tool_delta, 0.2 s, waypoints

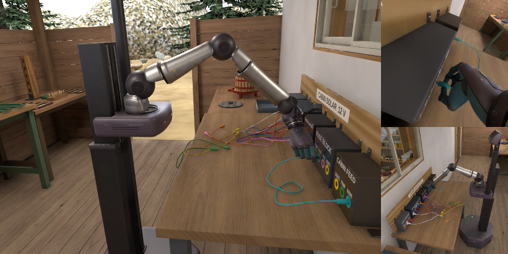R 440 465 926, 33 94 -6, -18 0 -98, 2, tips 18 34 106, 19 57 108, 7 45 63, -10 43 56, -22 42 51. Base. Camera 1309, -2 32 95, 100 5 0

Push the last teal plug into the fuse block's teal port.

R502499500500500500498t502512494i502488493m500500500r500500500l501499501 B500500500
